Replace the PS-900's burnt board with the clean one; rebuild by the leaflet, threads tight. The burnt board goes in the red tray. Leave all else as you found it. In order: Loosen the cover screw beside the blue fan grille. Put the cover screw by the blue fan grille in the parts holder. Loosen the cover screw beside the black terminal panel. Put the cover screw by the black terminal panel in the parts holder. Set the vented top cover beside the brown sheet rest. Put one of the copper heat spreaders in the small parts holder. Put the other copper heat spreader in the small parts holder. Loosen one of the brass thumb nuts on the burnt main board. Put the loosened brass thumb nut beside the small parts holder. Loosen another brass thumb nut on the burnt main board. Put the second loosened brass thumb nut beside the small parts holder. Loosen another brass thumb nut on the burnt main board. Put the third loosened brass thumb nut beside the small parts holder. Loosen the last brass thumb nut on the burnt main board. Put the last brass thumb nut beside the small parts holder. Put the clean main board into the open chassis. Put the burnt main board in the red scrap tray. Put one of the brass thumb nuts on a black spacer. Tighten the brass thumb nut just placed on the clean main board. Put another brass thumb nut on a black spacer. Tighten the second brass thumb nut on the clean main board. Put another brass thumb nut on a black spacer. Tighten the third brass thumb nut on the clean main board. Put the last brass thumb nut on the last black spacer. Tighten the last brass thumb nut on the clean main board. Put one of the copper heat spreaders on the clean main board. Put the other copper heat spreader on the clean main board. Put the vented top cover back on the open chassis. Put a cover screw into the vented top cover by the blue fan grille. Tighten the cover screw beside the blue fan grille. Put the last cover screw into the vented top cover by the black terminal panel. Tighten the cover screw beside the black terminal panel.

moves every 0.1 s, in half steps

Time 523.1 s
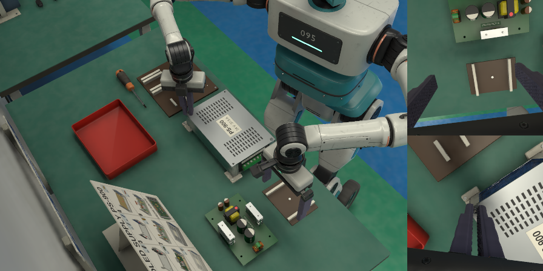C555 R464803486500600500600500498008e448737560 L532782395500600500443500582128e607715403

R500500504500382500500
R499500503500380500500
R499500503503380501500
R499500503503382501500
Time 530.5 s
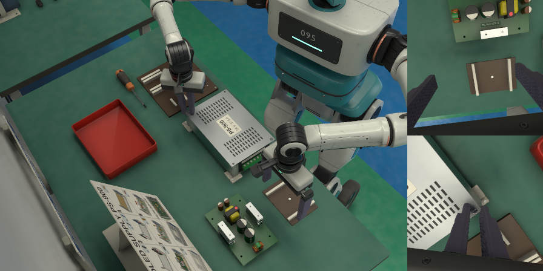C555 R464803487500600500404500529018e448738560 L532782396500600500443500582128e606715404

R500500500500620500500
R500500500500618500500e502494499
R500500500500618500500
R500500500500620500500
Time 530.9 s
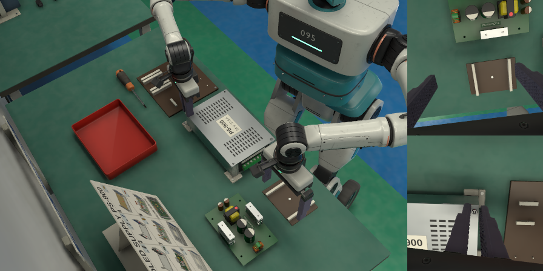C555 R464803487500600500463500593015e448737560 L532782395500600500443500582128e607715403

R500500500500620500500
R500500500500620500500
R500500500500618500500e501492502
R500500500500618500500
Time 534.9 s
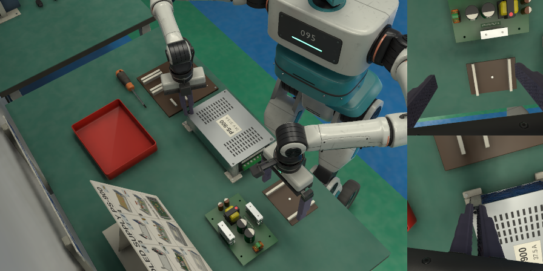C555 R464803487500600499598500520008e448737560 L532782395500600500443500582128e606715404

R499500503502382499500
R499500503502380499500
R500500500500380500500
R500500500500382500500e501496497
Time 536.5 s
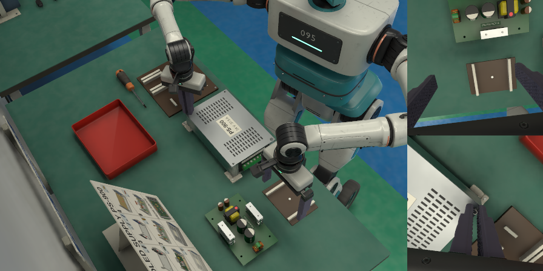C555 R464802487500600500407500537008e448737560 L532782395500600500443500582128e607715403

R500488500
R497478504499502498500
R494474523500508500500
R488476547500516500500
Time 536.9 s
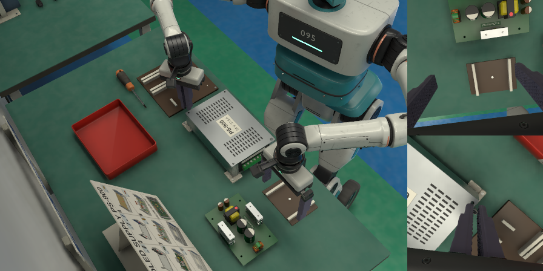C555 R464798489500600500408500540008e448736562 L532782395500600500443500582128e607715403

R482490572500526500500
R479506591500534500500
R476514599502536499500
R474514600502536499500
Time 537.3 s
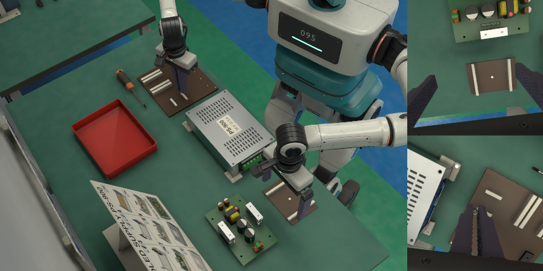C555 R458798510500600499422500562008e452737582 L532782396500600500443500582128e607715403

R475514598502536499500
R475514598502536499500
R476514599502536499500
R476514599501536502500
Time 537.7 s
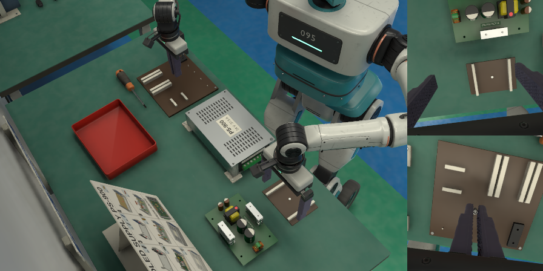C555 R452801531500600499442501581008e464738603 L532782395500600500443500582128e607715403

R475514598501536502500
R476514595502534499500e567504562
R479514587502530499500e561506550
R481516574502528499500e552506537 Le502500499
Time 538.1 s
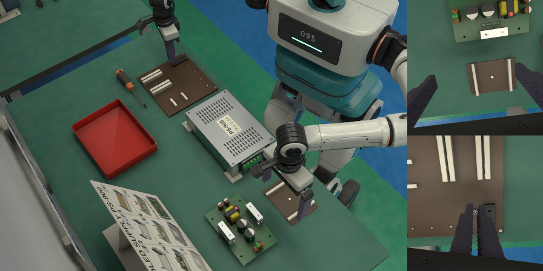C555 R447804551500600500464501593008e479739617 L532782396500600500443500582128e607715404

R486524552501520502500
R491532531501512502500
R496522515
hold
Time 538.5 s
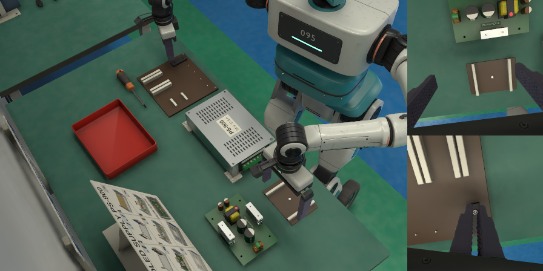C555 R445809557500600500471500596008e485738621 L532782395500600500443500582128e607715403

hold
hold
hold
R512506501
R520514504
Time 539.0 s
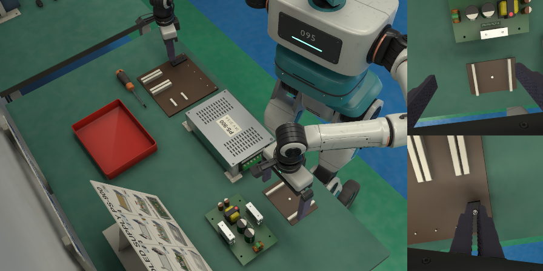C555 R447810557500600500471500596008e485738621 L532782395500600500443500582128e607715403

R513516504
R504514500
R500512500
R500510500
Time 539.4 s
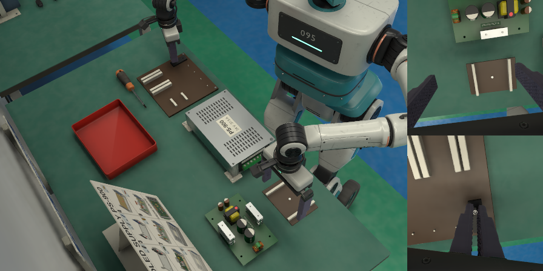C555 R448813558500600500471500596008e486738622 L532782395500600500443500582128e607715403

R500510500
R500508500
R500508500
R500510500
hold
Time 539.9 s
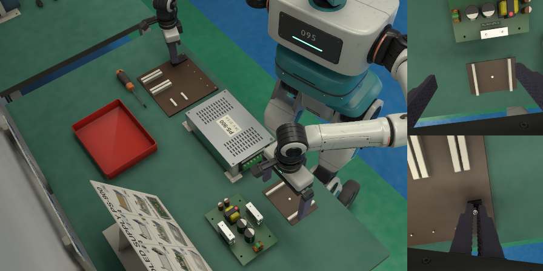C555 R448814558500600500471500596008e486738622 L532782395500600500443500582128e606715403

hold
R499506498
R497502499
R499502498
R501502497
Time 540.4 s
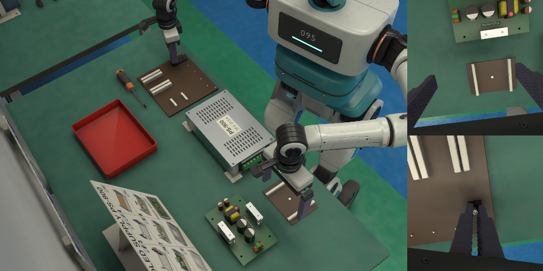C555 R448814557500600500471500596008e486738622 L532782395500600500443500582128e607715403

hold
R504502498
R504502500
R502502504
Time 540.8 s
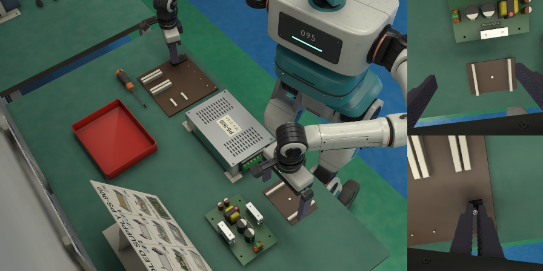C555 R448814557500600500471500596008e486738622 L532782395500600500443500582128e607715403

R500502504
R497502504
R496502502
R496502500
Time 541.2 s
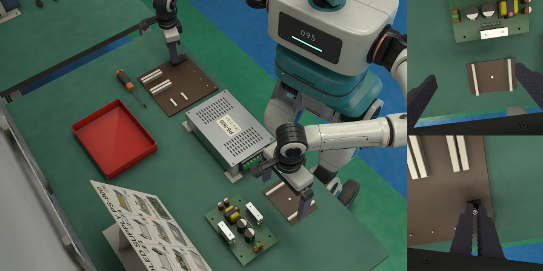C555 R448814558500600500471500596008e486738622 L532782395500600500443500582128e607715403

R496500497
R497500495
R499500494
R502500495
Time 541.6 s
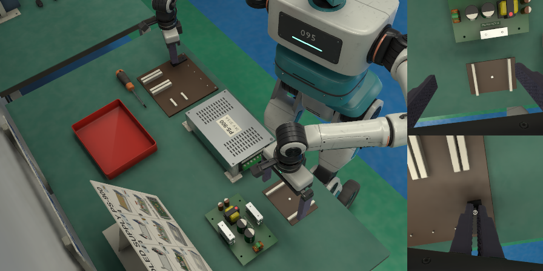C555 R448814558500600501471499596008e485738622 L532781396500600500443500582128e606715403

R503498496
hold
R504498498
R503500501
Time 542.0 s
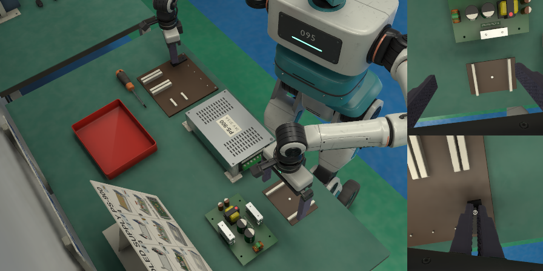C555 R448814558499600500471499596008e486738622 L532782396500600500443500582128e606715403

R501500502
R499500503
R496500502
R495500498
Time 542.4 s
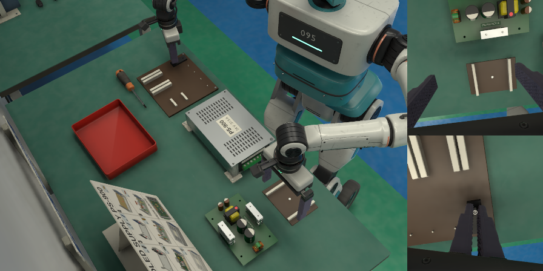C555 R448814558500600500471500596008e486737622 L532782395500600500443500582128e607715403

R496500496
hold
R498500496
R501500497
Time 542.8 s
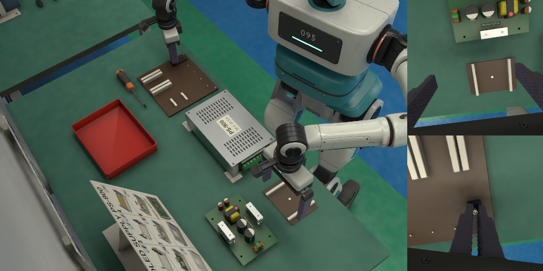C555 R448814558500600500471500596008e486737622 L532782396500600500443500582128e606715403

R501504497
R499506498
R499506498
hold
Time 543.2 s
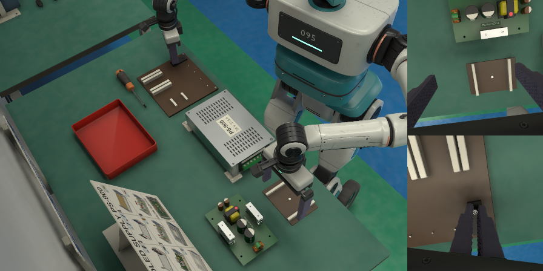C555 R448815558500600500471500596008e486737622 L532782396500600500443500582128e607715403

hold
hold
R499506498
R499510498500500500510
Re498506501
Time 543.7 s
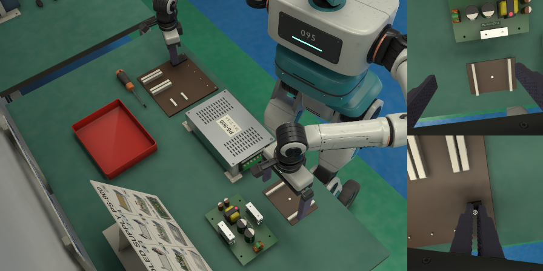C555 R448816558500600500471500596008e486737622 L532781396500600500443500582128e607715403

hold
hold
hold
hold
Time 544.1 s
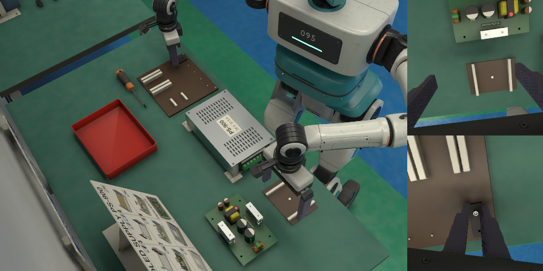C555 R448817557500600500471500596018e485738621 L532782395500600500443500582128e607715403

R502494499500502500500
R504470496500512500500
R510446484500528500500
R527448455500552500500
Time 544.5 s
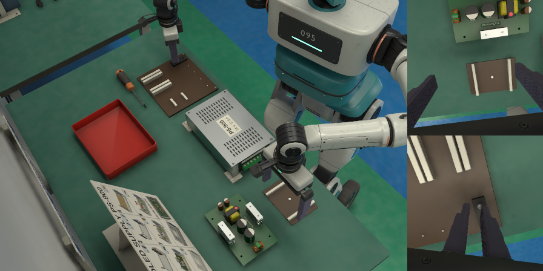C555 R450809555500600500487500599018e485738621 L532781396500600500443500582128e606715403

R545464428500572500500
R553478415500580500500
R556484411499582498500
R557484413499582498500
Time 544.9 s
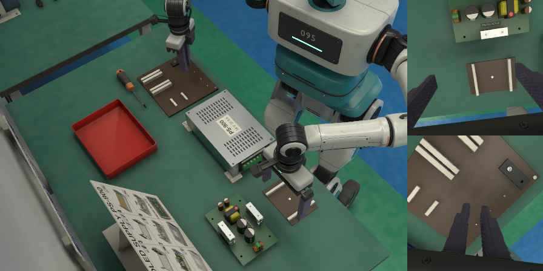C555 R460804539500600500538500593018e473738613 L532782395500600500443500582128e606715403

R557484413499582498500
R559484412499584498500
R559486412497584499500e431494403 Le500500500
R560488414498582501500
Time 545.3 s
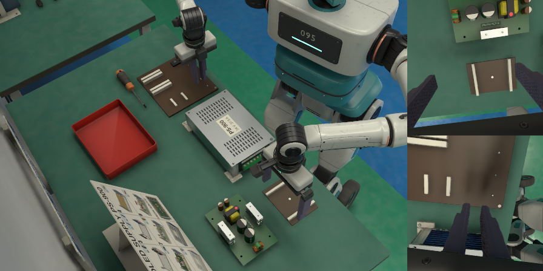C555 R475800518500600500588500547018e458738593 L532782395500600500443500582128e606715403

R561488416500582500500
R563492417499584498500
R563496417497584499500
R566498418497584499500e481486378
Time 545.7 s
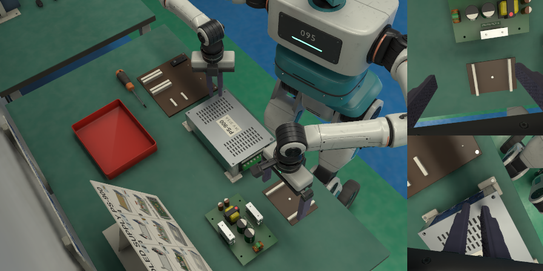C555 R487799502500600501600500495018e448736566 L532782395500600500443500582128e606715403

R569498418497582499500e493482376
R569498418497582499500
R568498421499582498500
R570496420499584498500
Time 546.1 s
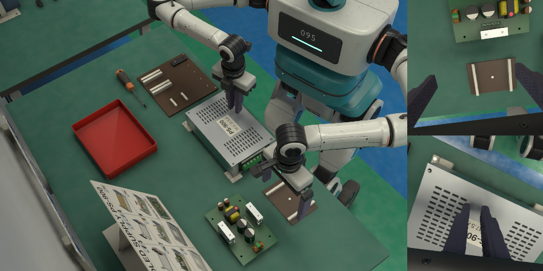C555 R504798483500600501573500432018e449732538 L532782395500600500443500582128e606715403

R570496422498584501500
R570498422498582501500
R570498425497578499500
R562498433497572499500e548484422
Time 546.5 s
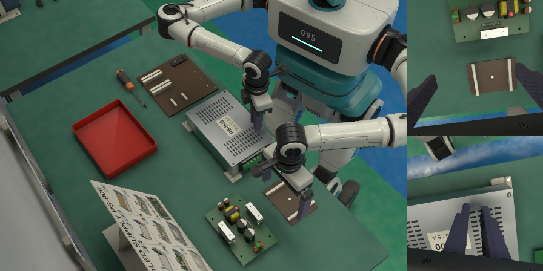C555 R520798466500600500522500402018e459730514 L532782395500600500443500582128e606715403

R556498443498564501500
R545498452500552500500
R536498464499540498500
R519500479497522499500
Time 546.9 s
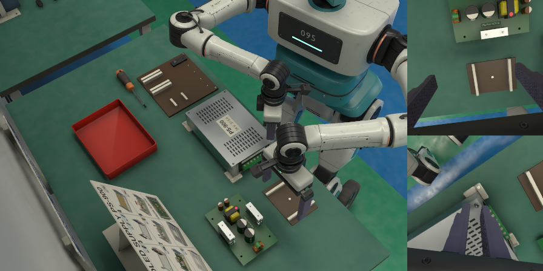C555 R529798458500600501488501401018e469728502 L532782395500600500443500582128e606715403

hold
hold
hold
R500510500
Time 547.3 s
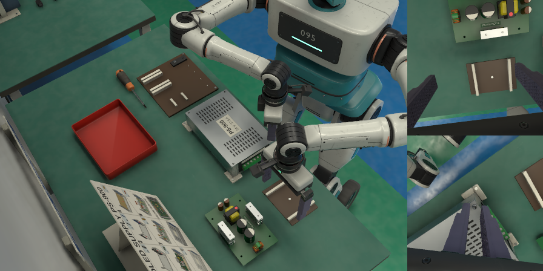C555 R529798457500600500485500401018e469728502 L532782395500600500443500582128e606715403

R499520503
R499522503
R500518500
R500516500
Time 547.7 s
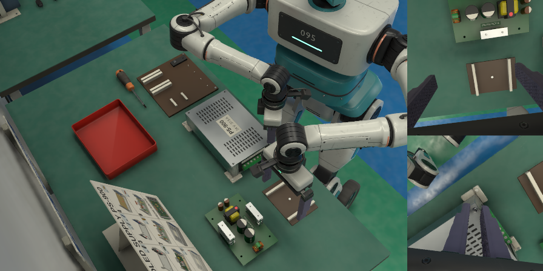C555 R529802457500600500485500401018e469730502 L532782395500600500443500582128e607715403

R500512500
R500506500
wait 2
R500500500
R500498500500500500482
hold
R500498500
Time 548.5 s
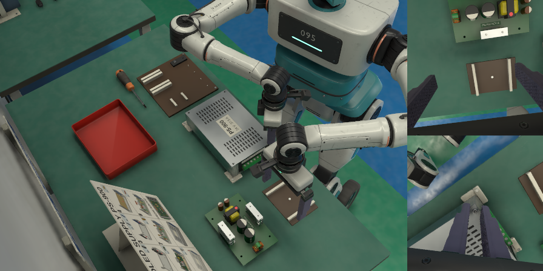C555 R529803457500600500485500401018e469731501 L532782395500600500443500582128e607715403

hold
hold
hold
R500498500500492500500
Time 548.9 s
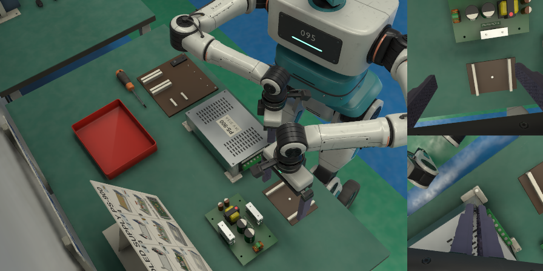C555 R529803457500600500485500401007e469731502 L532782395500600500443500582128e607715403

R500498500500452500500
R500498500500410500500
R500498500500390500500
R500498500500386500500
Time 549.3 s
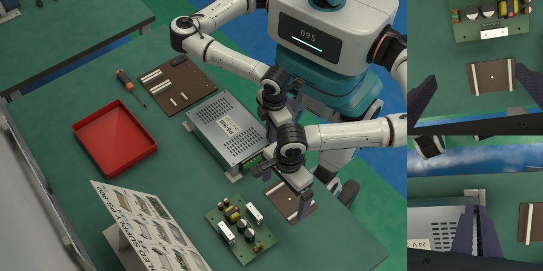C555 R529803457500600500550500413007e469732501 L532782395500600500443500582128e607715403

R500498500500384500500
R498498501500384500500
R500498500500386500500
R500500500500386500500
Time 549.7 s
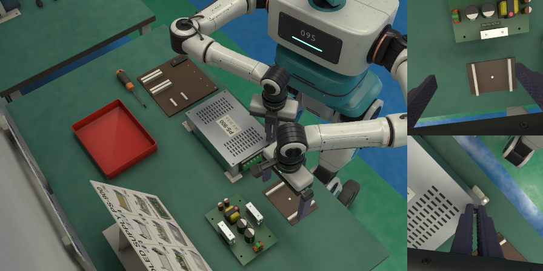C555 R529803457500600500598500482007e469733501 L532782395500600500443500582128e607715403

R500500500500384500500
R500500500500384500500
R500500500500386500500
R500500500500386500500
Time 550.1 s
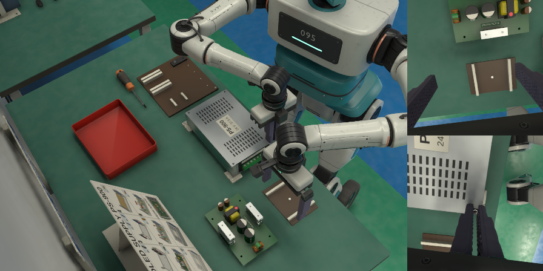C555 R529803457500600500577500564007e469735501 L532782395500600500443500582128e607715403

R500500500500384500500
R500500500500384500500
R500500500500384500500
R500500500500386500500
